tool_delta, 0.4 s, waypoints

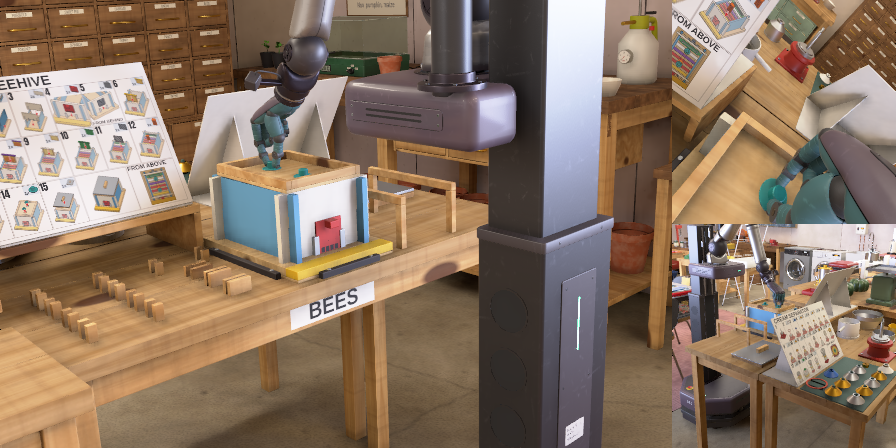R -143 329 1601, 1 100 1, -65 0 76, 6, tips 15 31 124, 16 59 125, 7 45 63, -10 43 56, -22 42 51. Base. Camera 501, -1 28 96, 100 5 0

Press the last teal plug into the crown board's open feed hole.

R500500501500500500517t500488500i499514500m500498503r500497502l500500502 B500501500
